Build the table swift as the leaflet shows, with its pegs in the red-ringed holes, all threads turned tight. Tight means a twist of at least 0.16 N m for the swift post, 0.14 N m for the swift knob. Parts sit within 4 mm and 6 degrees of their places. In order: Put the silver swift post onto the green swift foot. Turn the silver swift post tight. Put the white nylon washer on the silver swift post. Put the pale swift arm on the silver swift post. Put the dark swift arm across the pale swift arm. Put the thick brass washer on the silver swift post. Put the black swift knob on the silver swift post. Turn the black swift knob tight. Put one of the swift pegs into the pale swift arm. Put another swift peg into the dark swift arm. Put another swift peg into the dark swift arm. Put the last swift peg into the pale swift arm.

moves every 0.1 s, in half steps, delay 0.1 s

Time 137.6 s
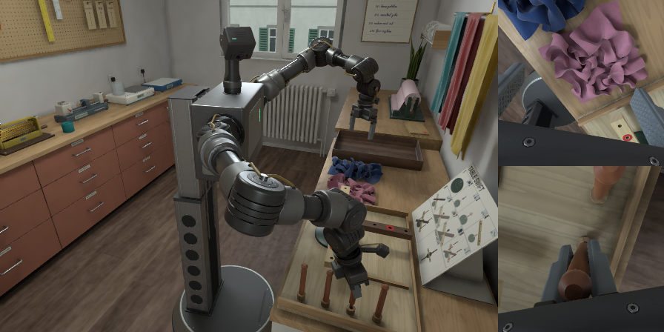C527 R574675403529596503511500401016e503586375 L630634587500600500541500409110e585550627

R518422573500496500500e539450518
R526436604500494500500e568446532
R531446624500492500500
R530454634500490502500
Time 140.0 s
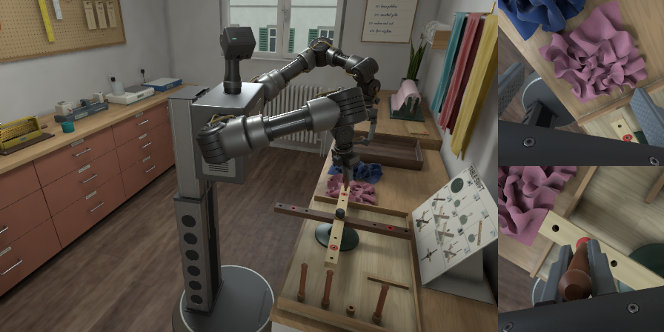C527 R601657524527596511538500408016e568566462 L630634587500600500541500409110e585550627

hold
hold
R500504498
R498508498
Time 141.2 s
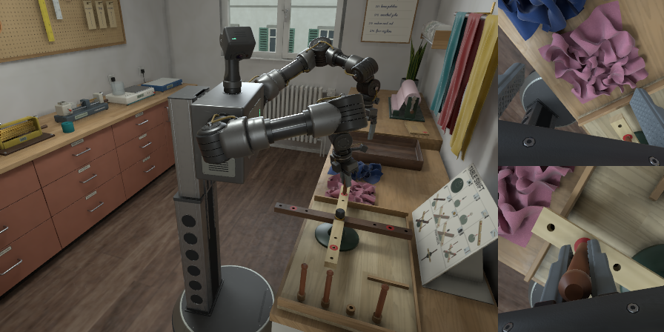C527 R600663524527596511538500408016e570570462 L630634587500600500541500409110e585550627

hold
hold
hold
R500500500500500500518
hold
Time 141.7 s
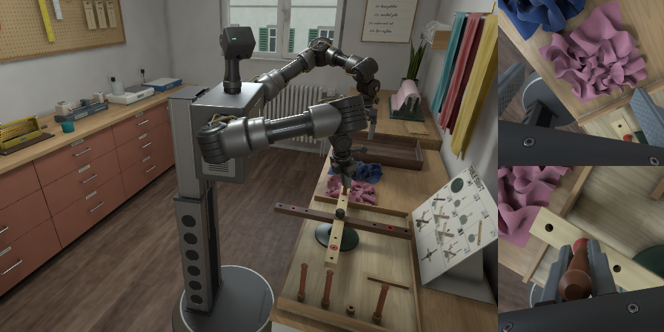C527 R600664524527596511538500408016e570571462 L630634587500600500541500409110e585550627

hold
hold
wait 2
R498490500
R498476500
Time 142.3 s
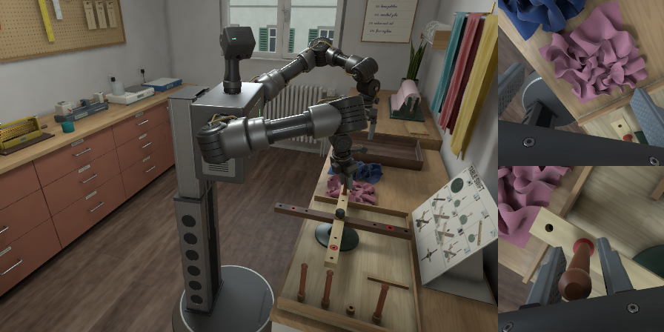C527 R600664524527596511538500408034e570572462 L630634587500600500541500409110e585550627

R500448500
R500418500e480438493
R494396494500496500500e473422484
R487390481500492500500e468422468
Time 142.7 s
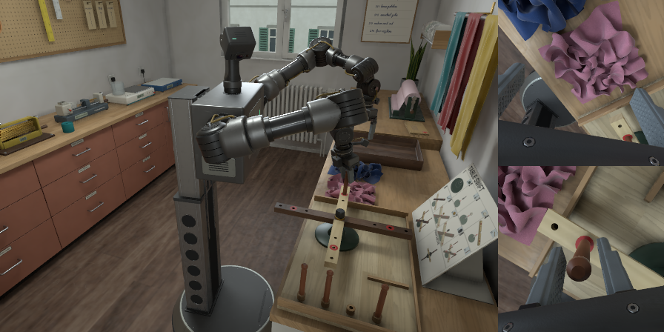C527 R601655524527596511538500408034e568564461 L630635587500600500541500409110e585550627

R476410458500480500500e468438438
R460446431500466500500e466462404
R448482407500454502500e464484376
R441506390500446502500
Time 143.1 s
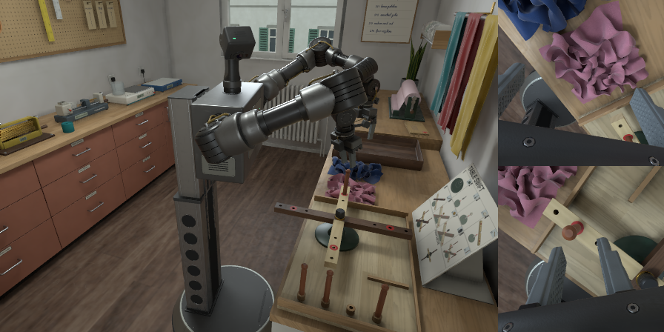C527 R596637516526595515551499414034e561552450 L630635587500600500541500409110e585550627

R435516384500444502500
R433520384500442502500
R433520386500442500500e432526370
R431522384500442500500e421528377
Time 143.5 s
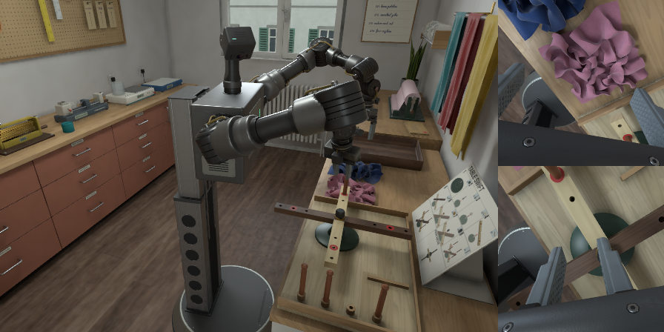C527 R583638494519595523579500439034e552554422 L630634587500600500541500409110e585550627

R431520384500444502500e415528389
R431522382500442502500e408532398
R433520382498442502500
R433520382498442500500
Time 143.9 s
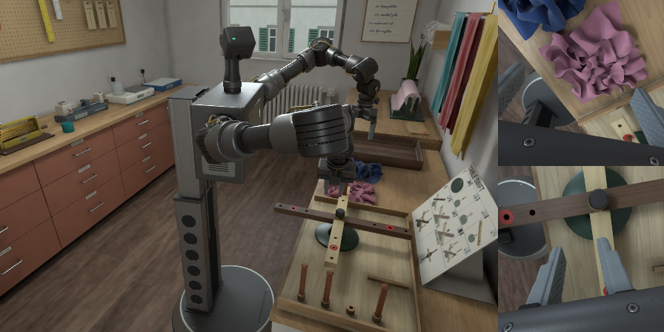C527 R570642470508595529597500475034e534560398 L630634587500600500541500409110e585550627

R431520382498442502500
R431520384500444502500
R433520382500444502500e415520455
R433520380498442500500e420516465
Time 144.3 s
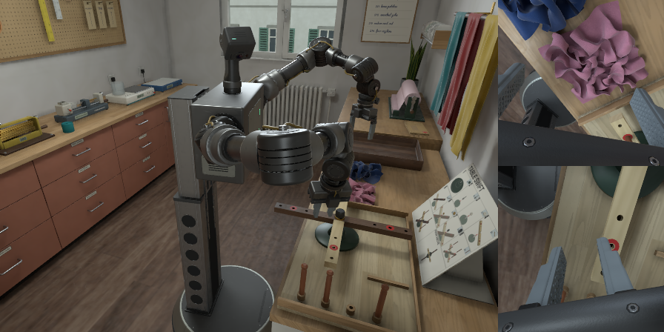C527 R556646447496595530599499515034e515567383 L630634587500600500541500409110e585550627

R437526386498446500500e433520474
R440538394498450502500
R453554415498460502500
R471570444498474502500
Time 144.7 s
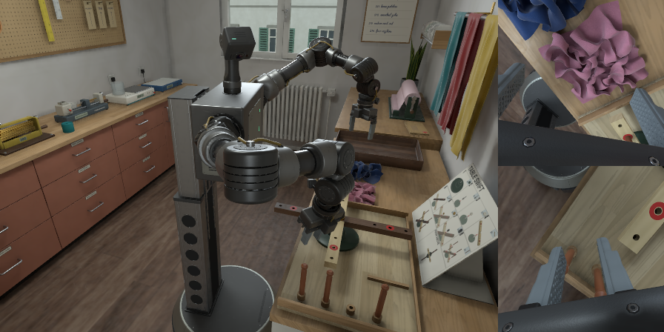C527 R543652424486595527586499551034e500572377 L630634587500600500541500409110e585550627

R488568471496486500500
R495550488
R500526498498500500500
R500510500
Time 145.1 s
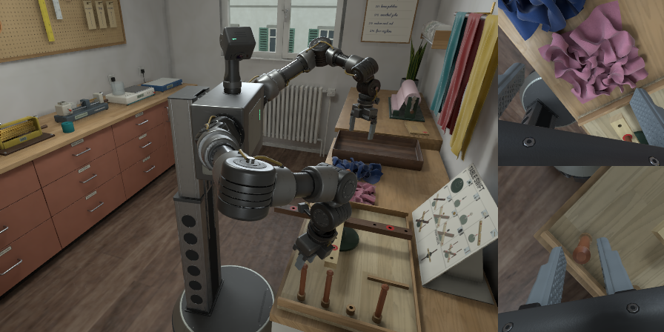C527 R539664416482596524579500561034e499578375 L630634587500600500541500409110e585550627

hold
hold
R500510500
R500524500
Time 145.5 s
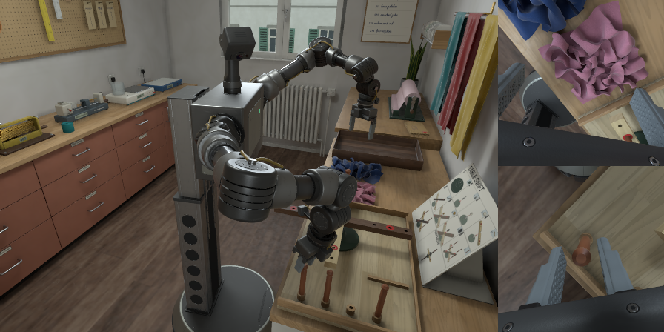C527 R539666416482596523579500561034e499578375 L630634587500600500541500409110e585550627

R500544500
R500558498
R500562500
R500554500
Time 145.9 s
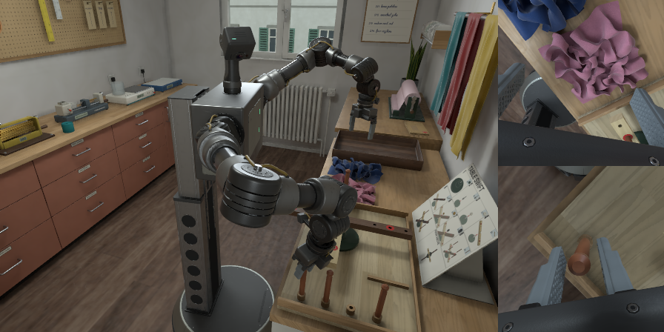C527 R539674416482596523579500561034e502582375 L630634587500600500541500409110e585550627

R500536500
R498518500
R500506500
hold
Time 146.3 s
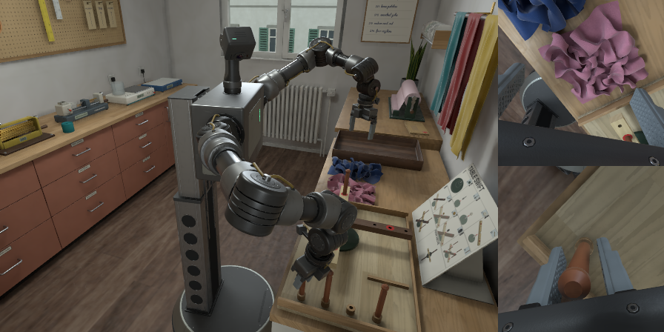C527 R539682416482596523579500561034e504586376 L630634587500600500541500409110e585550627

hold
R500500500500500500466
hold
hold
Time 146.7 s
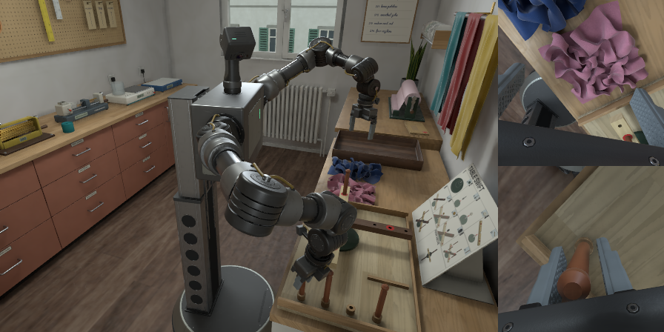C527 R539682416482596523579500561026e504586376 L630634587500600500541500409110e585550627

hold
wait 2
R500490500
R500476500
R500454504
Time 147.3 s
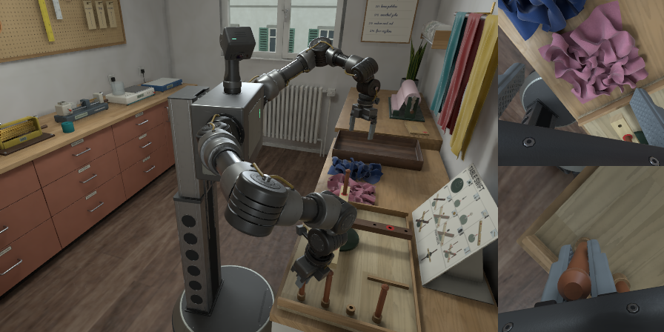C527 R539681416482596523579500561015e503586376 L630634587500600500541500409110e585550627

R499436512
R502430538500498500500
R504438568
R504456598500496502500
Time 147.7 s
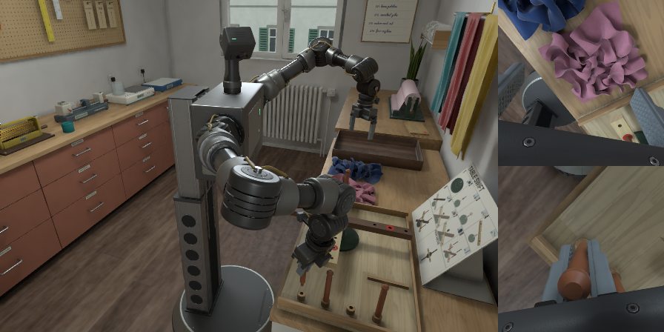C527 R539670419483596523579499561015e502581375 L630634587500600500541500409110e585550627

R505472619502494502500
R506480629502494502500
R506482629502496500500e601474554
R506482629502496500500
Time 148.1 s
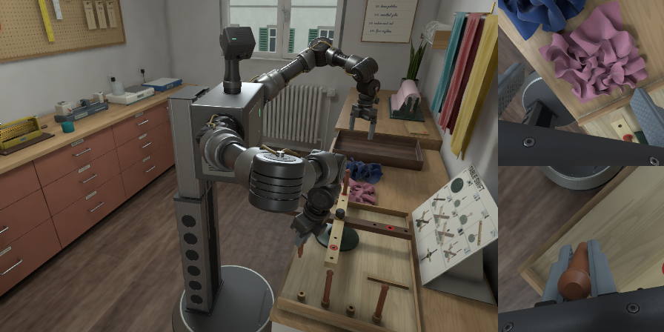C527 R540663441481596522577500564015e516576381 L630634587500600500541500409110e585550627

R506480631502496500500
R506480631502496500500
R506480631502494500500e602476600
R506482633502494500500e599474614
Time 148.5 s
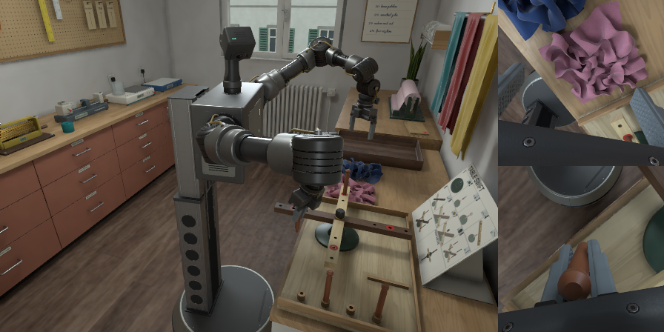C527 R541659467481596521575500566015e538571397 L630634587500600500541500409110e585550627

R504482628
R505488613502496500500
R504496592
R503504556
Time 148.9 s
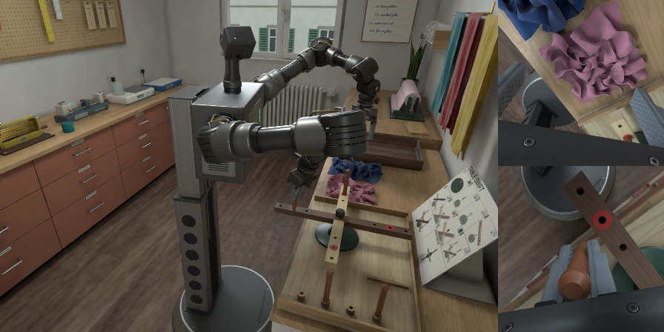C527 R542656492480596521573501569015e556567420 L630635587500600500541500409110e585550627

R502508526
R502506508
hold
hold
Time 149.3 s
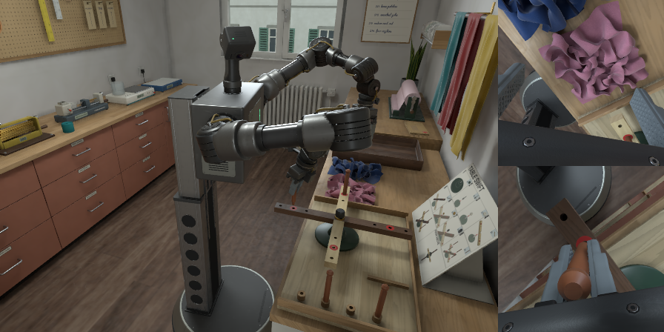C527 R543657500479595522572500569015e560568427 L630634587500600500541500409110e585550627

hold
R500504500
R500510498
R500518498
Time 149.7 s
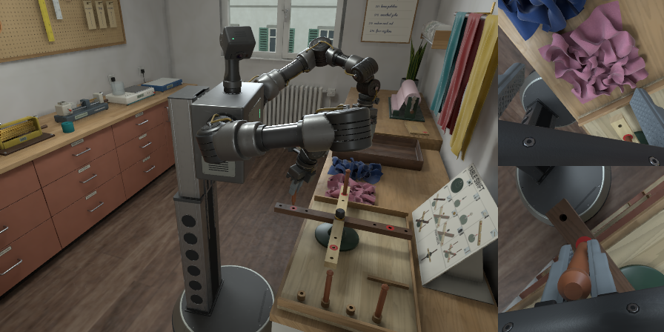C527 R543657500479595522572500569015e560569427 L630634587500600500541500409110e585550627

R502524498
R502526500
R500524500
R500518500
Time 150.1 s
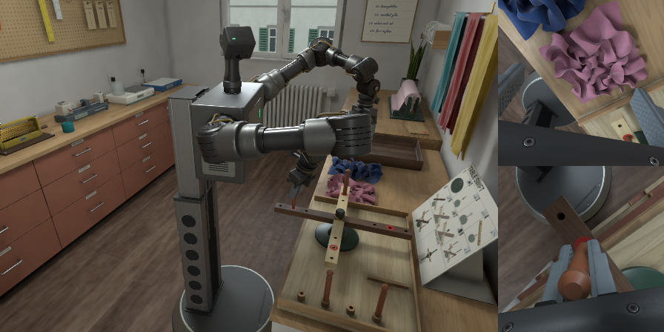C527 R543662500479595522572500569015e562573428 L630634587500600500541500409110e585550627

R500512498
hold
R498502500
hold
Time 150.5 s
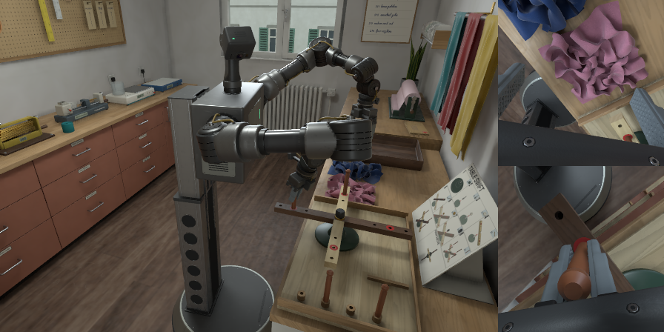C527 R543664500479595522572500569015e562575428 L630634587500600500541500409110e585550627

hold
R500500500
R500500500500498500519
hold
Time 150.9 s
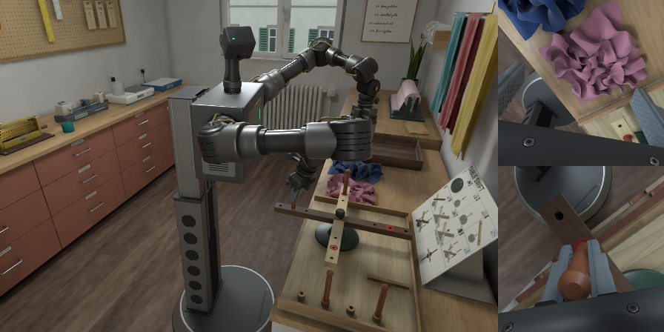C527 R543665500479595522572500569015e562575428 L630634587500600500541500409110e585550627

hold
hold
R500492500e498484502
R500478500e494474502
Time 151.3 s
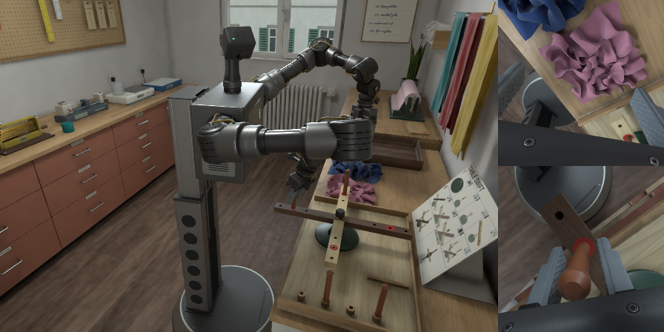C527 R543664500479595521572500570034e563575428 L630634587500600500541500409110e585550627

R500450500e484452495
R500416500
R503396490
R507394476
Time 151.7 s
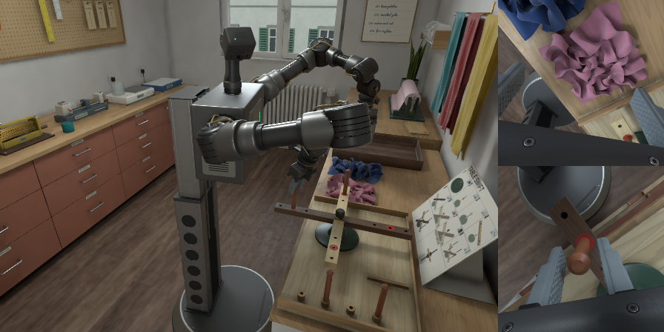C527 R544652500480596521572500570034e559566427 L630635587500600500541500409110e585550627

R519418449
R535454420500502500500
R546490397e443500420
R551510383e443512420
